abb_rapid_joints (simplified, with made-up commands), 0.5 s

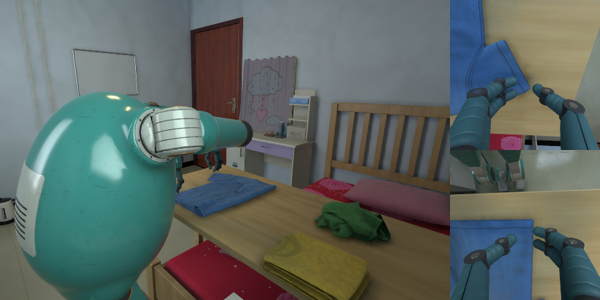R joints 96 11 -79 100 81 -86 21, 290 128 863, -1 0 -100, 5 100 0, 26, tips 0 -22 145, 12 21 147, -12 21 146. L joints 93 47 -83 66 94 -78 -53, 593 198 865, 1 0 -100, 5 100 0, 24, tips 0 21 146, 12 -20 147, -12 -20 147. Torso joints 463. Base. Camera -298 -691 1273, 72 65 -24, 67 -74 1
T_ROB_R: MoveAbsJ [96.5,11.1,-79.4,99.7,80.8,-85.8,20.9], v10, fine, tool0;
T_ROB_R: g_MoveTo 26.1;
T_ROB_R: Set_thumb [0.0,-22.3,145.4];
T_ROB_R: Set_index [11.5,21.0,146.6];
T_ROB_R: Set_middle [-11.5,20.7,146.4];
T_ROB_L: MoveAbsJ [92.6,46.5,-82.5,66.5,93.5,-77.7,-53.5], v10, fine, tool0;
T_ROB_L: g_MoveTo 24.4;
T_ROB_L: Set_thumb [0.0,21.1,145.7];
T_ROB_L: Set_index [11.5,-20.3,146.7];
T_ROB_L: Set_middle [-11.5,-20.4,146.7];
Set_torso [462.9];
Set_base [0.0,0.0,0.0];

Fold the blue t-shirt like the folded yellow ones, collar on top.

T_ROB_R: MoveAbsJ [95.1,10.3,-81.3,98.3,78.9,-84.6,19.9], v40, fine, tool0;
T_ROB_R: g_MoveTo 26.2;
T_ROB_R: Set_thumb [0.0,-21.9,145.6];
T_ROB_R: Set_index [11.5,20.7,146.8];
T_ROB_R: Set_middle [-11.5,20.4,146.8];
T_ROB_L: MoveAbsJ [91.9,43.7,-84.7,62.6,94.3,-75.7,-55.4], v50, fine, tool0;
T_ROB_L: g_MoveTo 24.3;
T_ROB_L: Set_thumb [0.0,21.4,146.1];
T_ROB_L: Set_index [11.5,-20.2,146.8];
T_ROB_L: Set_middle [-11.5,-20.3,146.7];
Set_base [-0.1,-0.2,0.0];
